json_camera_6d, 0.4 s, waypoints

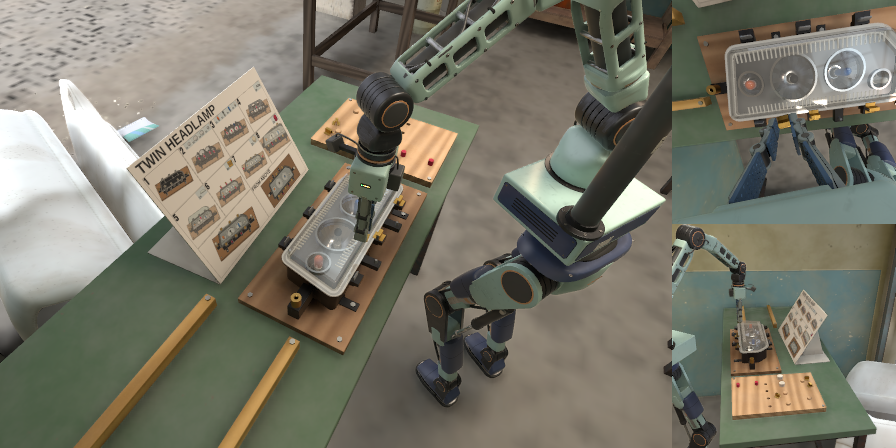R 55 6 830, -6 66 74, 33 -69 64, 20. Base. Camera 765, 6 -67 -74
{"arm": {"position": [0.055, 0.006, 0.830], "rotation": [-0.942, -0.284, 0.177, 0.329, -0.691, 0.644], "gripper": 0.020}, "base": [0.000, 0.000, 0.000]}

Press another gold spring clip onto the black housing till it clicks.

{"arm": {"position": [0.040, 0.068, 0.812], "rotation": [-0.893, -0.370, 0.256, 0.445, -0.643, 0.623], "gripper": 0.007}, "base": [0.000, 0.000, 0.000]}
